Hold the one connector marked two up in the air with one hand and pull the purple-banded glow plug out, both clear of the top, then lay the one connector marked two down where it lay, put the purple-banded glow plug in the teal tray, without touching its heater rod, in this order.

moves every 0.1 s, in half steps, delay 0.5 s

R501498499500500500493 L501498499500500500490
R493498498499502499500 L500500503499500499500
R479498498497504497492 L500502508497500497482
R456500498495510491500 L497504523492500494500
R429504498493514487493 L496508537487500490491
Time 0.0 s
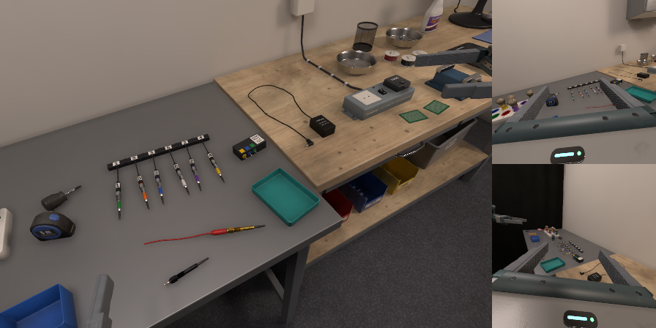C546 R587574378401507508508505600128e654635319 L437582280481507598598501519128e475631153

R404508498489520483500 L492510555482500487500
R385514499486524480493e465496528 L490514571476500481490
R373518497484528477500e454494539 L487514582472502480500
R369522496482530476492e438490548 L485514589469502477490
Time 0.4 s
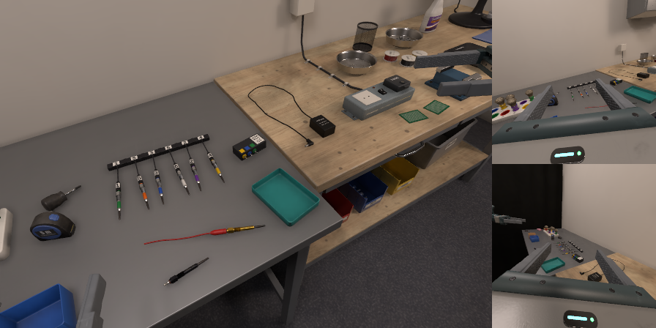C546 R586575378401508509510506599113e654635319 L437582281482508598598500519108e474631154

R367524494482530476500e424486556 L484514590469500477500
R370526494485530476493e405484560 L485512592468500475491
R370530494485530476500e387482558 L487512593467500477500
R370532494485530476493e370480555 L487512593467502477490
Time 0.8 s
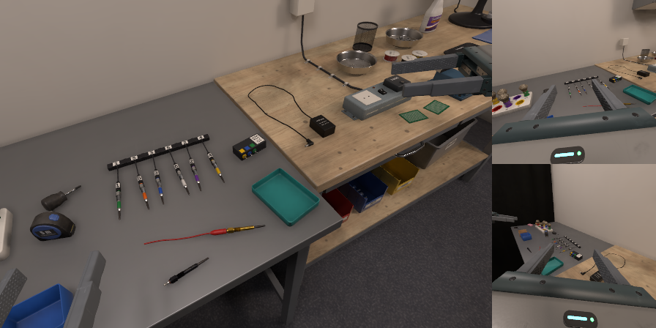C546 R570577379404519519521511597099e651635321 L436584290483520597598494519089e467630164

R370534494482528476500e357476548 L485512592468502478500
R371534493482528476492e370464552 L485512592469500477490
R371536493482528476500e395446561 L487512593469500477500
R373538494484528474493e415428573 L489514593469500477490
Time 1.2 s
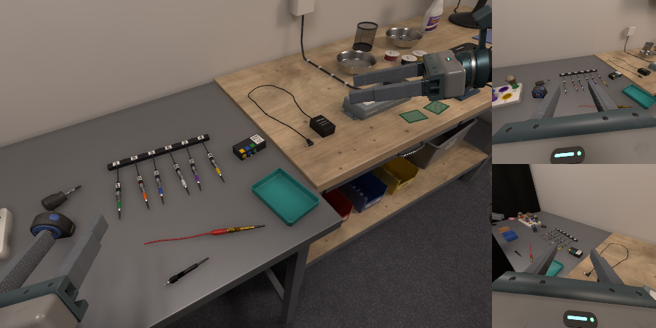C546 R551581378410533530536516592084e640633330 L433587303487535593597485520070e453624183

R374542496484528474500e419416575 L489516593469502477500
R377546496484528474493e414408572 L491518592469500477491
R377548496484528474500e407404564 L491522592469500477500
R378550497482528476492e400400557 L491526592469500477496
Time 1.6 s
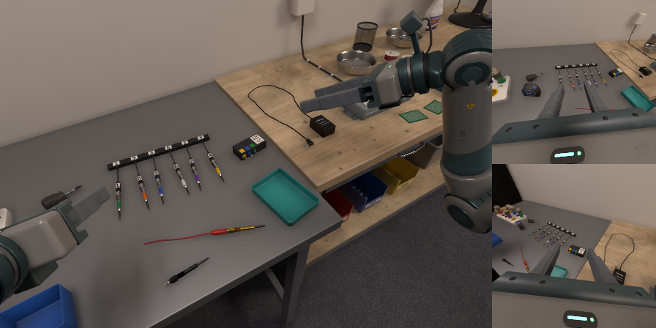C546 R527587378423550540555518582069e619629338 L430590321494555583594475523050e445615204

R380552499482528476500e394396546 L494530589469500477500
R381554500482528476493e389392534 L498536585468500478500
R383556502485528476500e384390523 L503538575474500481500
R384560503485528476500e380388510 L506540561478500485500
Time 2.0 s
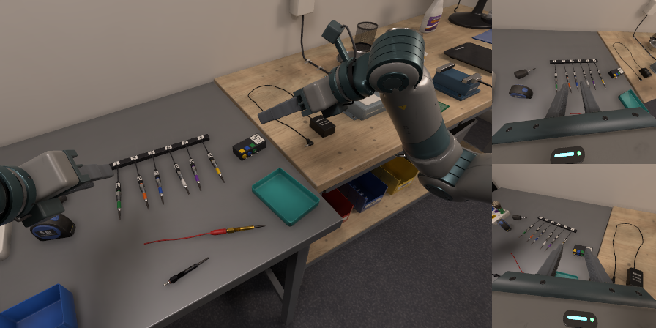C546 R506594377438564546569516570055e605617349 L428593336503569573590467527031e442604223

R387564506482528476500e374386496 L506538544485500490500
R389568509482528476500e369386479 L505530528
R401568512485526478500e374408460 L505520517
R415568518486522483500e384438445 L504510507
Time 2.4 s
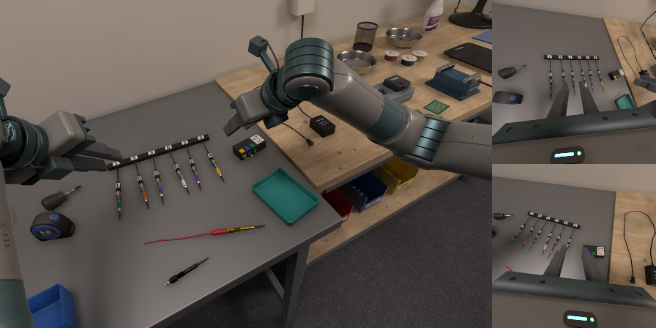C546 R486603377455576548581512557040e588601357 L426598351514579559585460533027e443592242

R437560518490516490500
R460550516
R480534511
R494520506
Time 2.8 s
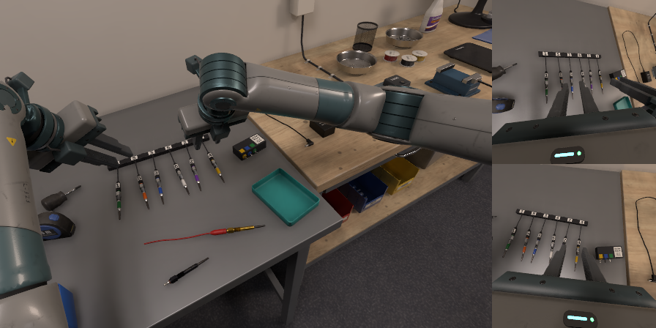C546 R467614378474585546590504543040e568583357 L427605358519583552583458537027e446585252

R500508503500500500500
R501502499
hold
hold
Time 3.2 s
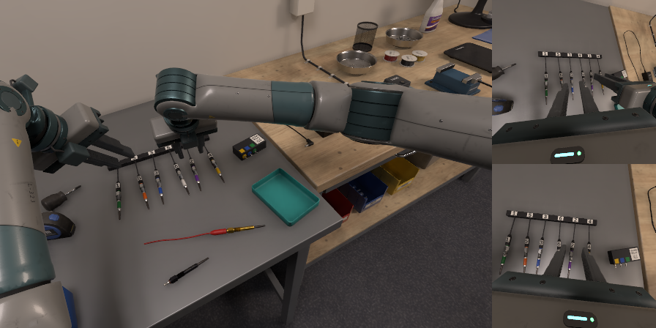C546 R457624381484589543594500534040e553575350 L427606359519583552583458537027e447585253

hold
hold
hold
R506496497 L507494499
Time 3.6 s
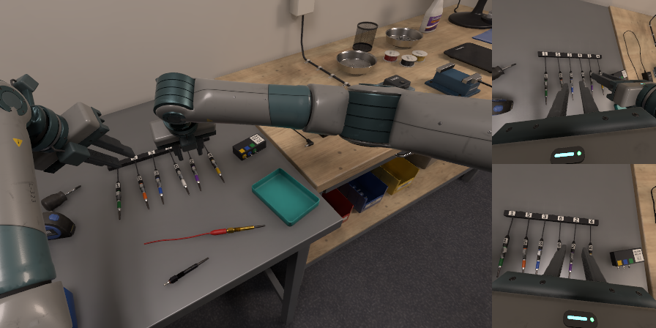C546 R456626382484589543594500534040e551576349 L427606359519583552583458537027e447585253

hold
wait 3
R501508504500500500487
R500520508
R497538517
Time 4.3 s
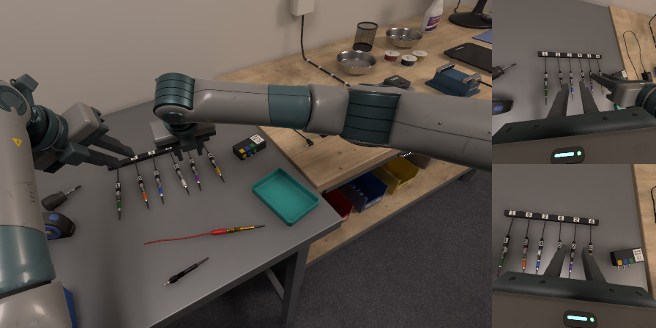C546 R456626382484589543594500534040e552576349 L427605359519583552583458537027e447585253

R495548521
R494548522
R494540520
R495528515
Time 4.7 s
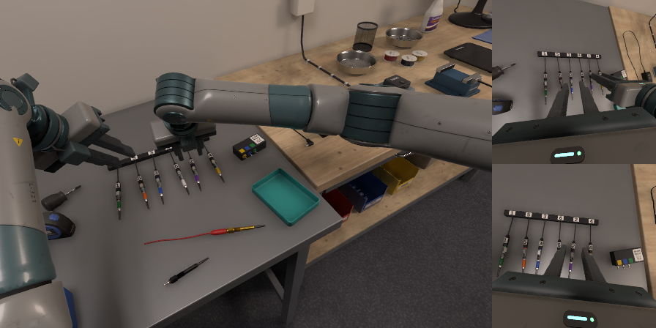C546 R456626382485589543594500534027e552576349 L427605359519583552583458537027e447585253

R498520510
hold
hold
R503500500
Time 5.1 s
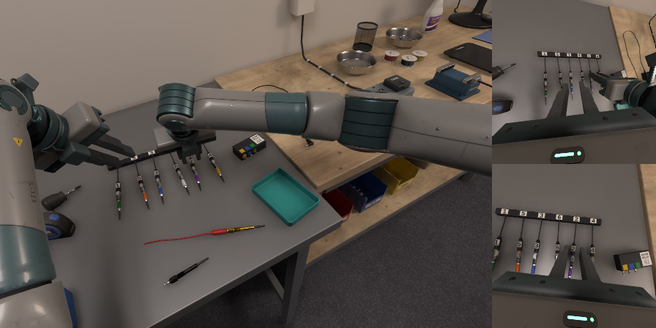C546 R455632385485589543594499534027e550578347 L427605359519583552583458537027e447585253

R504498499500500500473
R504498499
hold
hold
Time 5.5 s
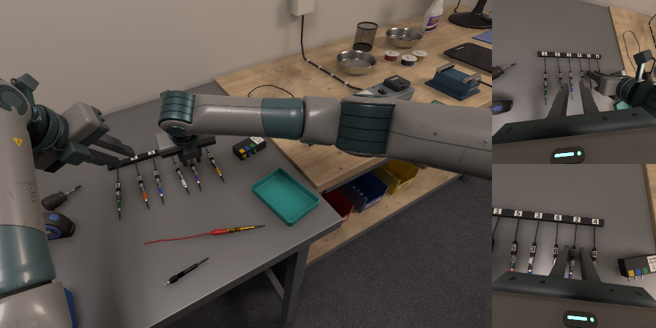C546 R454637387485589543594500534027e549579345 L427605359519583552583458537027e447585253

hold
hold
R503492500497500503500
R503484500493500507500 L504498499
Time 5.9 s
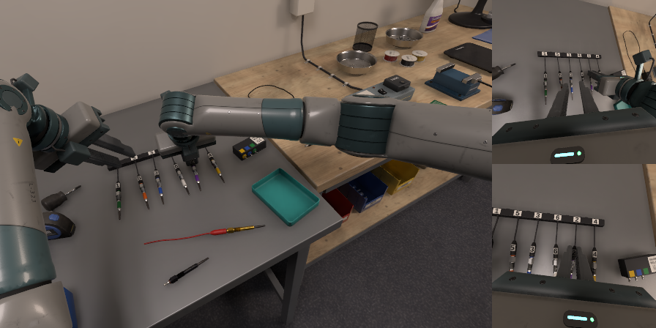C546 R454637387485589543594500534011e549579345 L427605359519583552583458537027e447585253

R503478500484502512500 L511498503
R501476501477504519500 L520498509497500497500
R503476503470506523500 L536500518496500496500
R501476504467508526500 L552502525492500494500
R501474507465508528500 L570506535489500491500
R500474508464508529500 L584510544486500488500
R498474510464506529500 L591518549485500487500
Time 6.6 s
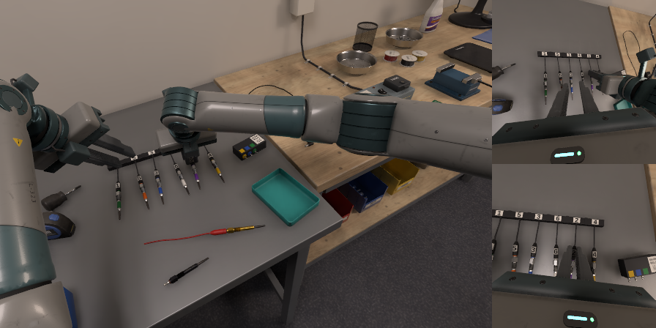C546 R454636388483589541594502534011e551579347 L427605359519583552583458537027e447586253

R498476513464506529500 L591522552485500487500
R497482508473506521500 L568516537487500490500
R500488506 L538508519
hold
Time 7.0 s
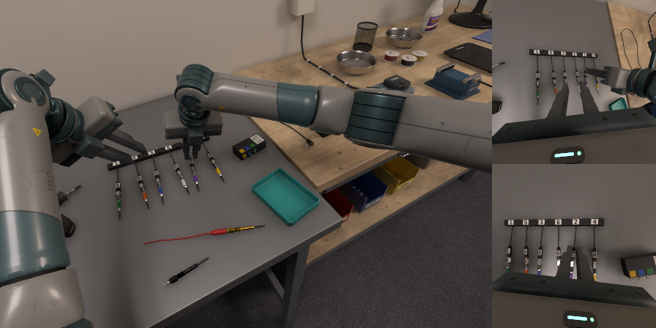C546 R454633388471592525594521528012e556579351 L434606363521584549582457538027e449584258

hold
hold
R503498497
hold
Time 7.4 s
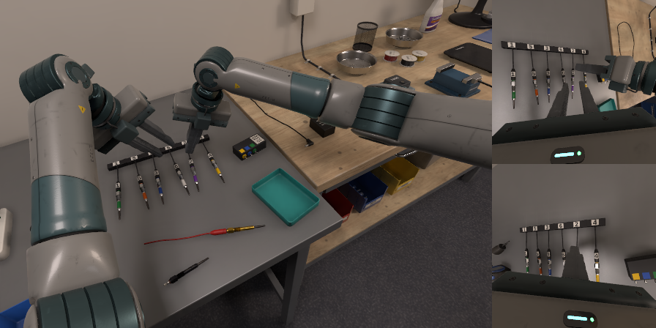C546 R453629390458591509590539519000e561580354 L448609371528586542579454542027e456580267

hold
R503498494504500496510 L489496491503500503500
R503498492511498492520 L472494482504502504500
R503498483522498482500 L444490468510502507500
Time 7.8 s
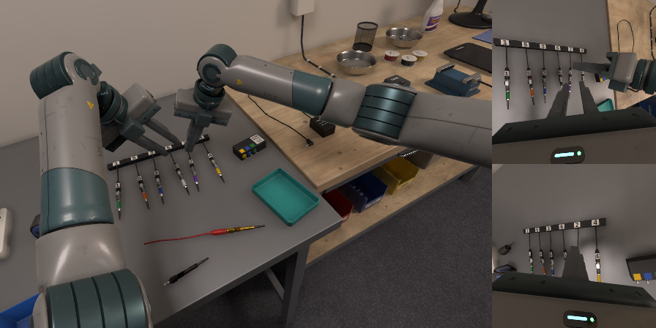C546 R453629391457590507589542517000e561580354 L449610372529587541578454543027e457580268

R505500479530496477510 L419486456513504510500
R503500475536496471500 L402484447517504512500
R506500475539496468510 L398484445518506513500
R506500472539496468500 L416486453514504512500
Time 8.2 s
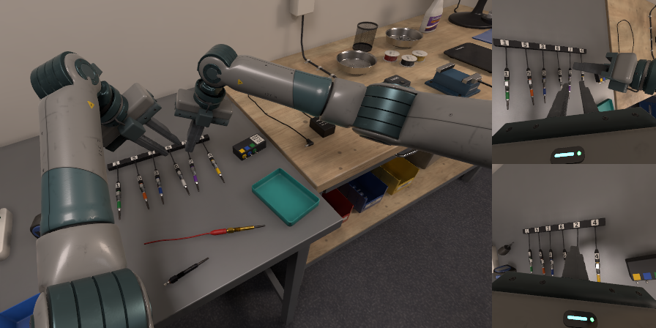C546 R453629391457590507589542517000e561580354 L450610372529587541578454543027e457580268

R508500476537496470500 L437488466511504509500
R506500480532496475500 L465490481
R506498486524496482500 Le500498500
R506498492514498489500 L497496497501500501500
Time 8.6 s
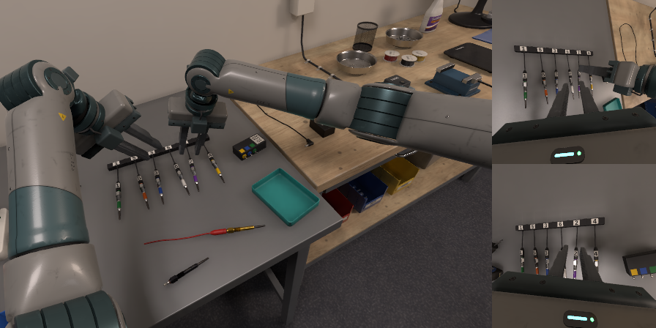C546 R454629388467592519593528523030e558578353 L438608366525585546581456538027e451581261

hold
R504496499503500497500
R503498497
hold
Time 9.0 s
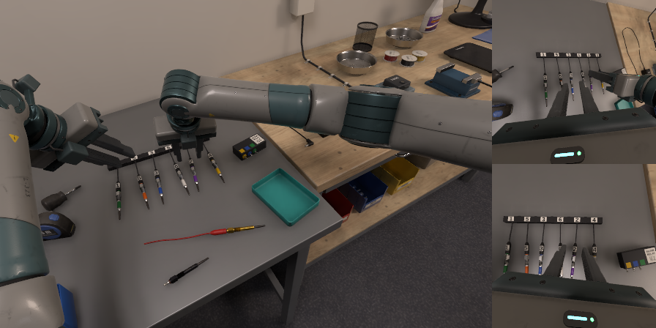C546 R454630384482591538595507529040e551576348 L426607360522583551584458533027e445582254

hold
hold
hold
R503510503500500500487
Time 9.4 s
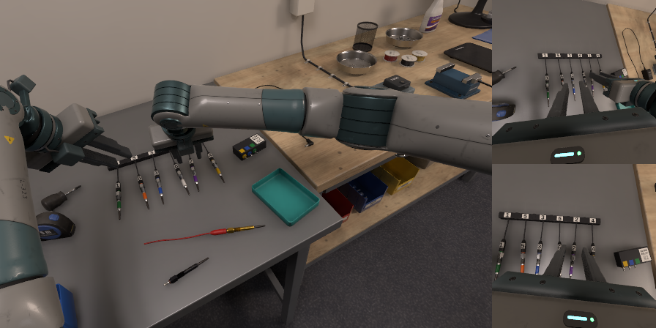C546 R455630383486589543595500530040e549575347 L425606360521583552584458533027e446583254

R503524509
R501536516
R500540517
R498532516
R500522511
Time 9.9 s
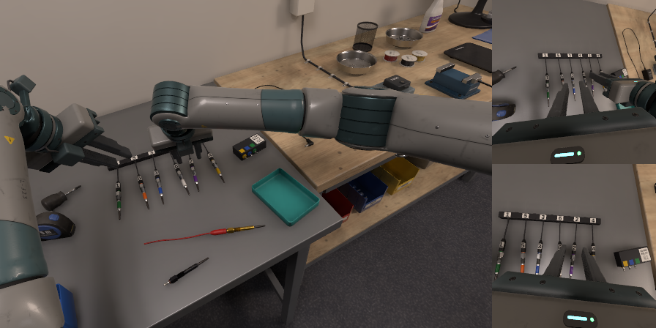C546 R454630383486589544595500530040e549575347 L425606360521583552584458533027e446583254

R501510507
R503504503
hold
R503498500501500501473 L503498497
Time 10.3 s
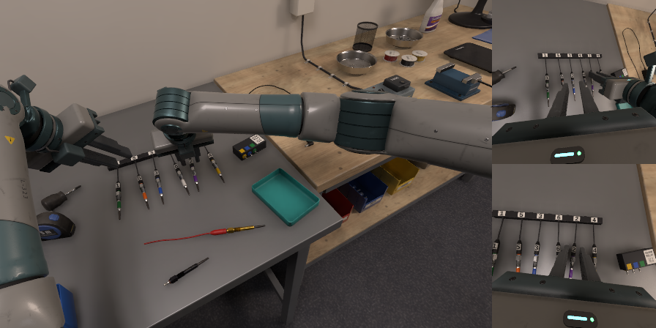C546 R454635385487589543595500530027e548577345 L425606360521583552584458533027e446583254

hold
hold
hold
hold
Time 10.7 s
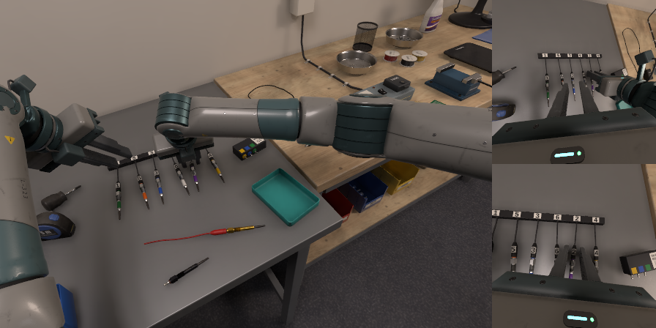C546 R454638387487589544595500530027e548578344 L425606360521583552584458533027e446583254

hold
R503492500496500504500
R503484500490500507500 L506498500
R501476501481502515500 L515498505499500499500
R503472503471506522500 L528498512496500498500
R501470504465508528500 L552500522492500494500
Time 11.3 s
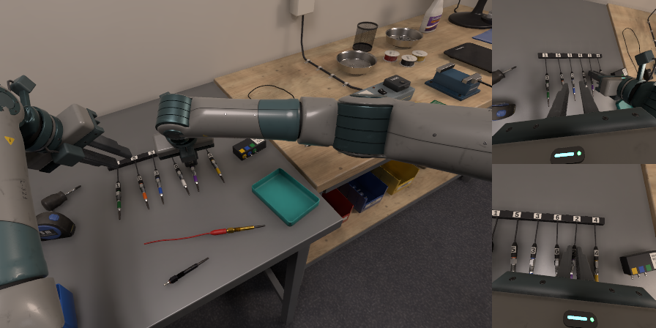C546 R454638387486589544595500530011e548578344 L425606360521583552584458533027e446583254

R503470509463508530500 L573504533489500491500
R498470510461508532500 L595510545485500487500
R500472511460508533500 L609514553482500487500
R498474513460508533500 L606522553482500487500
